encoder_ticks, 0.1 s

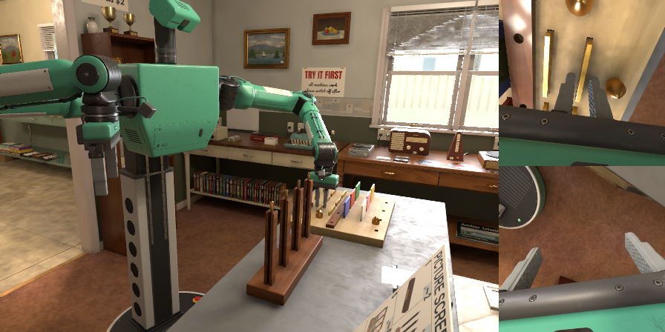R joints 103 81 -92 123 -83 97 -12, 437 -411 320, 0 0 -100, 82 -58 0, 110. L joints 67 73 -96 113 72 -67 -30, 454 408 49, 0 0 -100, -96 -28 0, 18. Torso joints 724. Base. Camera 1106 -704 527, -66 71 -25, 73 68 1
3215,2973,996,3450,1103,3154,1907,110,2812,2882,952,3329,2867,1290,1702,18,724,0,0,2048

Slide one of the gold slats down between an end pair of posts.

3215,2973,996,3450,1103,3154,1906,110,2812,2881,952,3329,2868,1288,1697,0,724,0,0,2048
